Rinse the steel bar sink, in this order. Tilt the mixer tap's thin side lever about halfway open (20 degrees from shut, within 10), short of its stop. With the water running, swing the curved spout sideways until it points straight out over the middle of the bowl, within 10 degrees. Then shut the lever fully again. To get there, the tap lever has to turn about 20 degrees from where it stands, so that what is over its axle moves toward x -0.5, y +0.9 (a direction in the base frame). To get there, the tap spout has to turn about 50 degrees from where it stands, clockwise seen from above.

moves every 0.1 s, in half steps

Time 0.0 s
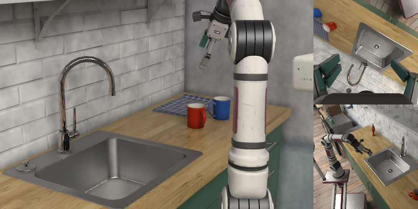C515 R540566628469587537484534407120e556538522

R502498500500500500460
R497500503500500500460
R485506507500500500460
R465516516502496498460
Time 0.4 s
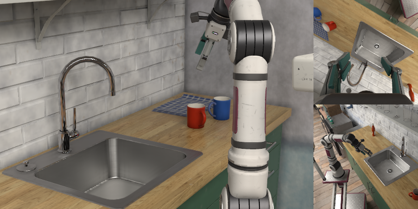C515 R537568629469588537484534407074e556539522

R445524527505492495460
R424532536512482489500
R411540543520472481500
R405542544525462476500
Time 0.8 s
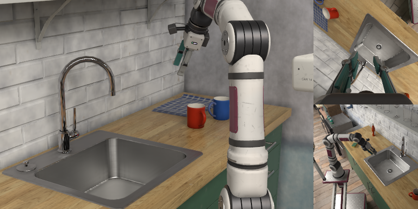C515 R520576637472587542503544410040e554539526

R409540541529456473500
R413538540530454471500
R413538540532454470500
R413538542532452470500
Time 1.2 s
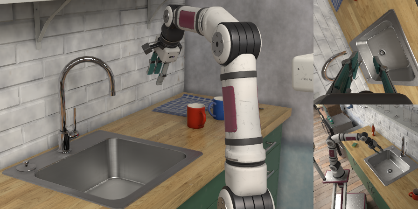C515 R500585646475582551542557430040e550541533

R415538542532452470500
R413538542532452470500
R413538542532452470500e478518546
R417538541530454471500
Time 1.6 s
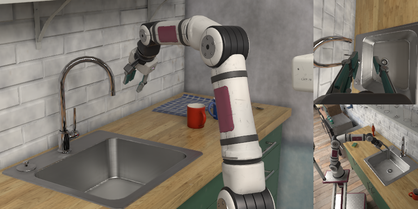C515 R481594655473575560575556464040e544544542

R418540543530454471500
R414540544532452470500
R418538545532452470500
R418540545532452470500
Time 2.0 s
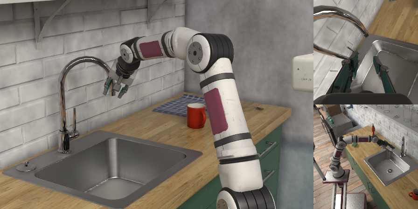C515 R463603664467568566591541504040e537550553

R418542547532452470500
R416544548531454473500
R417546552531456473500
R415552558525462476500
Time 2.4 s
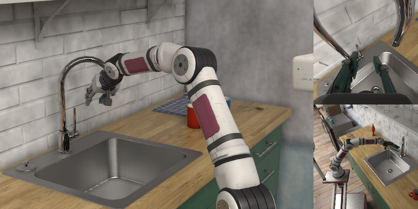C515 R444613675458561567590516541040e528561566

R416554562519472483500e452588579
R428554563512484491500e450596571
R440550561507492496500
R452544552
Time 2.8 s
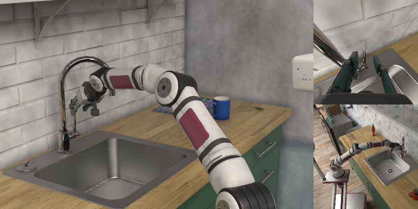C515 R428626687455560566585507552040e517581581

R469534544
R481522533
R490514521
R496506511
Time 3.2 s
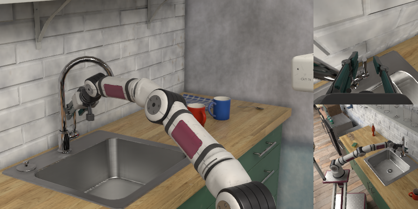C515 R424631694455559567585507552040e510596586

hold
hold
hold
hold
R504494499
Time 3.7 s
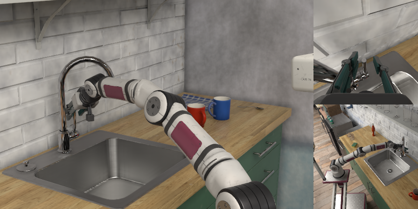C515 R424631694455559567585507552040e509597587

R506492499
R506492499
hold
hold
R500494498500500500460
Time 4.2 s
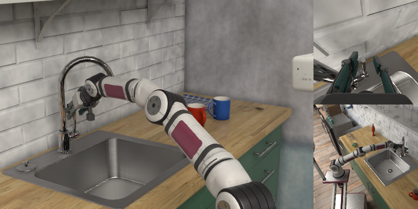C515 R424631694455559567585507552040e510596587

R496492499
hold
hold
hold
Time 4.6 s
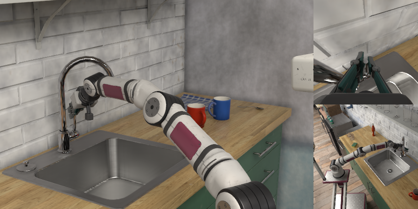C515 R423630694454559567585507552010e508597587

hold
R513496501500500502500
R522496499499500506500
R534498498498500511500
R548500493497500515500
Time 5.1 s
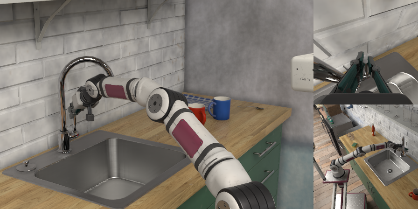C515 R424630693451556567584510553010e512593587

R555504490495500515500
R557508487495498513500
R552510492494500510500
R546510494493500506500
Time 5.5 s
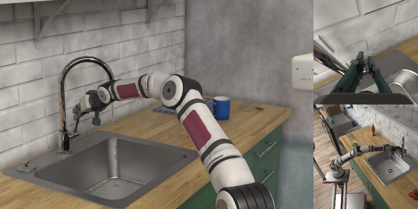C515 R429631690443550565581520555011e522584586

R539508499
hold
hold
R519500502498502498517
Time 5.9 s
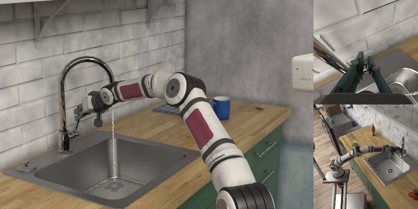C515 R430631689441549564580522556011e524583586

R508494500500500500500
R506494499
R508492498
R513488493
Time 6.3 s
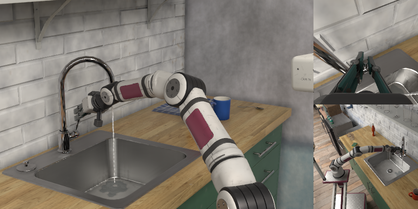C515 R430631689442549564580522556014e524583586

R523480483
R536470469500498500500
R552458459502496498500
R566450454503492493500
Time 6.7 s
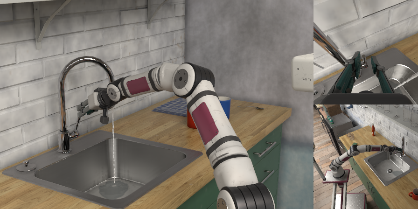C515 R437626684441549564579521557028e531574581

R574446456504488491500
R581442469504484491500
R586440481504482491500
R588440500506482490500
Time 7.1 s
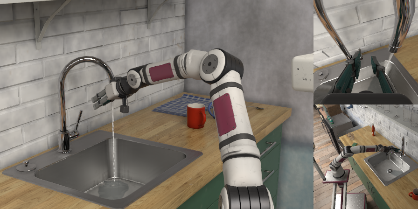C515 R454614677438551560574514565028e551565578

R584442516506482490500e598524523
R582446537504482491500e580542535
R578448554506484490500e557554542
R558458567506484490500e520564551
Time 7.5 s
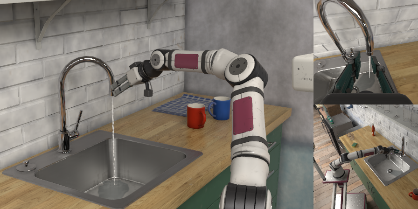C515 R470603683435553554566505575028e567572584

R539470573505486493500
R510490572503490495500
R486504563
R468514548502498500500
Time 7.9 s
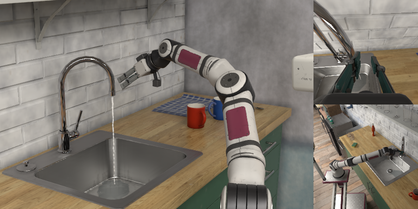C515 R473600698433555550560501580028e558586595

R465516535
R472512521
R484506510
R495500503
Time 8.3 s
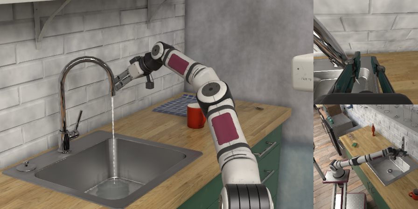C515 R467604704433555550560500580028e547593598

hold
R502496500
hold
R502496498500500500472
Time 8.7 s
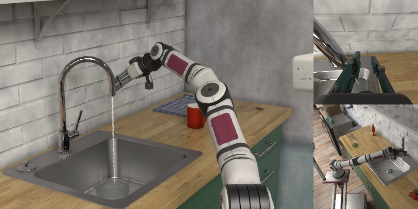C515 R467604704433555550560500580028e547593598

R496494493500498500500
R491494486500494500500
R486494474500490500500
R490494463500490498500
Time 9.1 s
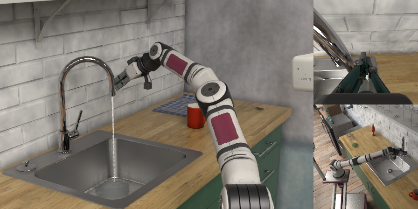C515 R465604701431555547557500582000e547593598

R499492449499492496500
R508494437497494495500
R505494423495496495500
R500496418494496493500
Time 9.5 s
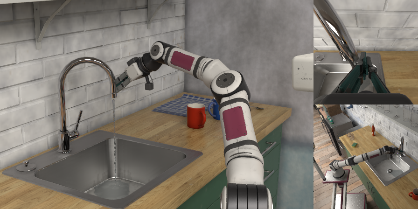C515 R466603689431558544553500585000e559583593

R494498417494496493500e537454465
R490498418494496493500
R484496422494496493500
R479494427496496493500
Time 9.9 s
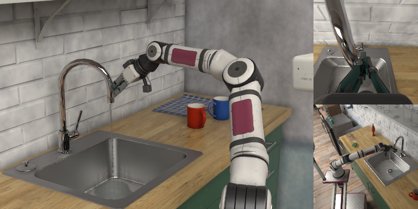C515 R463604672433563540551500586000e565573585

R478496439496496493500
R479496452497496495500
R484496467497498497500
R489496480
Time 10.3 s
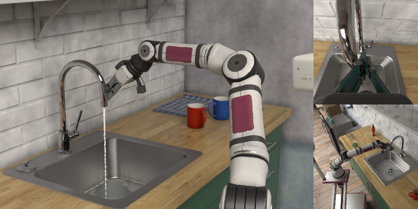C515 R459604661435566537549500587000e563567580

R496498491
hold
hold
R505500511
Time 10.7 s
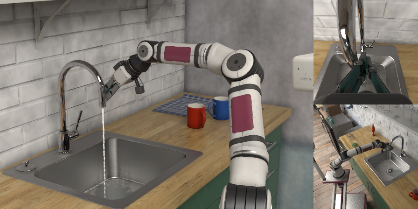C515 R458604660435567537549500587000e563567579

R506506527500498500500
R503520551502496500500
R498534572506492499500
R485550577512486497500
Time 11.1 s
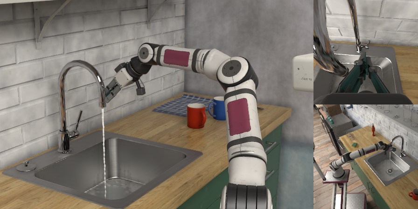C515 R458608671434567536546498589000e560575587

R469560571516480496500
R450570552518478496500e446586553
R440570534516482496500e445576539
R436558517512488497500
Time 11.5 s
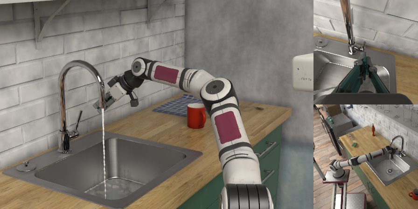C515 R448623683431565533532487594000e548593598

R440540507508494498500
R451520509
R460504515
R471494515501500506500
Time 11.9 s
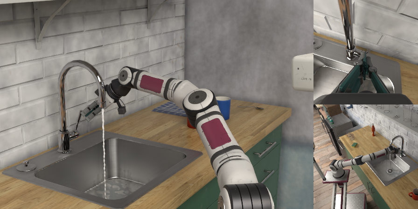C515 R437630685431565532529484594000e536601599

R477492516504500509500
R481492517506500509500
R476490520507502511500
R474492520505502511500
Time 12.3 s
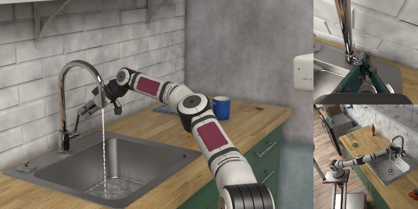C515 R433629687427560533529483594000e532604600

R476494520505502511500
R477498517506504509500
R481498517506504509500
R485500514
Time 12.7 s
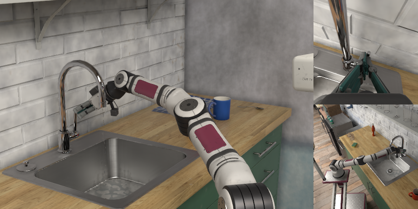C515 R429628689424555535531482594000e530607600

R487500513501502506500
R488500511
R488500511503502503500
hold
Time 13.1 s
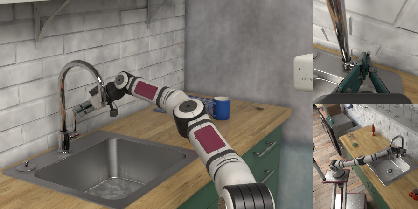C515 R429628690423553535531483594000e530608600

hold
R506492501500502502540
R526484490500500500540
R550472476500500500540
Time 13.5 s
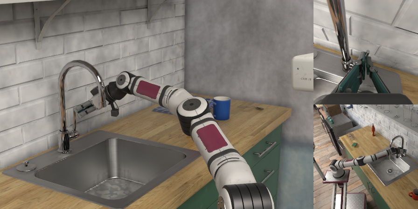C515 R431628689423553535531483594009e534606601

R569462468500500500540
R583452469499500496517
R586448470496500493500e578450482
R589442476493500489500
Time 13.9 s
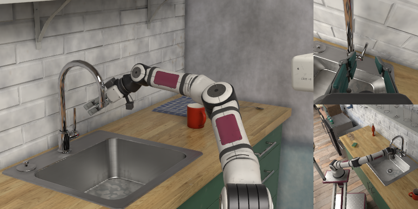C515 R446619683424555535531482594049e553594598

R588440480493500487500
R589438484493500487500
R587440484493500487500
R585442487493500489500
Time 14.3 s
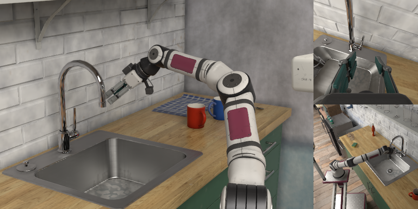C515 R465607680430563533530484594049e562584593

R579448486495500489500
R567456489496500493500
R551466488497500497500
R535476492
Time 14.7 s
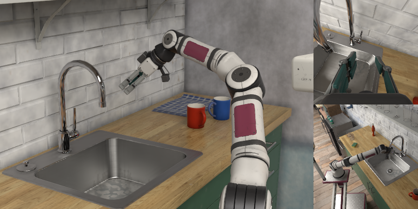C515 R479599678433568531529485594049e568579589

R523484495500500498500
R512492497
hold
hold
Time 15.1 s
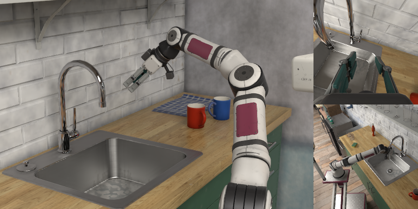C515 R481597677434568531529485595049e569578588

hold
hold
hold
hold
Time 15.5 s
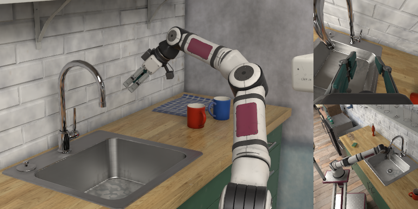C515 R481597677434568531529485595049e569578588

R502496498
hold
hold
hold
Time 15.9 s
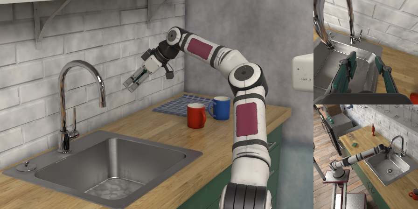C515 R481597677434568531529485595050e569578588

hold
hold
hold
hold
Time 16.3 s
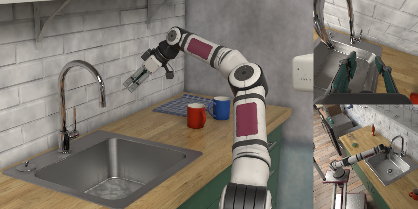C515 R481597677434568531529485595050e569578588

hold
hold
hold
hold
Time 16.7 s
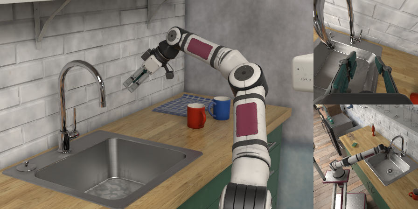C515 R481597677434568531529485595050e569578588

hold
hold
hold
hold
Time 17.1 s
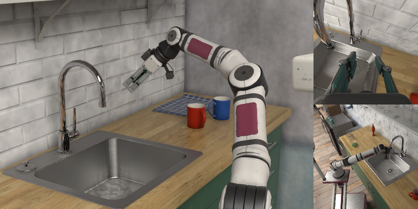C515 R481597677434568531529485595050e569578588

done
